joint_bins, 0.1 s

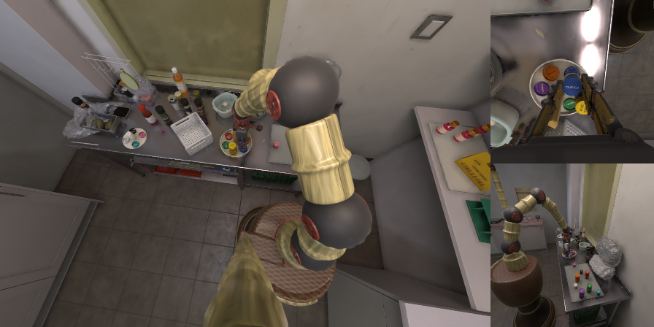R joints -39 20 29 98 0 33 -59, 449 342 111, 0 0 -100, -99 -14 0, 40. Torso joints 259. Base. Camera 31 212 923, 34 10 -93, 27 -96 0

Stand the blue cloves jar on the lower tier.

128 129 128 128 128 127 128 67 128 128 128 128
